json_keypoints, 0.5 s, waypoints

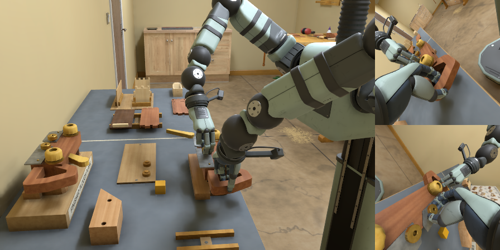R 434 -27 964, 0 0 -100, 1 100 0, 17, tips 12 24 104, 20 55 105, 5 53 104, -8 35 48. L 419 117 936, 0 0 -100, 9 100 0, 19, tips 12 -24 104, 20 -56 105, 5 -53 106, -8 -36 47. Base. Camera 675 746 1357, -22 -90 -37, -97 24 0
{"right": {"points": [433.7, -27.0, 1084.2, 433.6, -45.7, 964.2, 433.8, -8.6, 964.2], "thumb": [11.8, 24.4, 104.1], "index": [19.8, 54.9, 104.9], "middle": [4.9, 53.4, 103.8], "ring": [-8.2, 35.1, 47.7]}, "left": {"points": [419.2, 116.8, 1056.1, 420.9, 136.5, 936.2, 417.5, 98.1, 936.0], "thumb": [12.0, -23.5, 104.5], "index": [19.6, -56.0, 105.2], "middle": [5.1, -53.3, 105.5], "ring": [-8.4, -36.4, 46.6]}, "base": [0.0, 0.0, 0.000]}

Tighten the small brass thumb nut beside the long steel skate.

{"right": {"points": [434.3, -27.4, 1084.6, 424.7, -33.0, 964.6, 444.4, -22.2, 964.6], "thumb": [15.2, 39.6, 99.5], "index": [18.4, 46.5, 102.5], "middle": [4.9, 48.6, 101.9], "ring": [-8.2, 36.1, 46.7]}, "left": {"points": [418.9, 117.0, 1056.2, 419.9, 129.1, 936.3, 417.8, 105.9, 936.2], "thumb": [12.2, -39.7, 99.5], "index": [19.2, -48.2, 103.1], "middle": [4.5, -45.5, 102.4]}, "base": [0.0, -0.1, 0.000]}
